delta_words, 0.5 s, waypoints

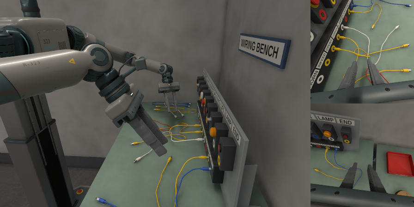R 6 286 408, 57 82 -6, -11 0 -99, 34. L 87 472 1025, 12 81 -57, -98 0 -20, 34. Base. Camera 607, -1 38 92, 100 3 0

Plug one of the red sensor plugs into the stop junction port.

R right 0 L left 59 up 4 away 51 cw 37 B500500500
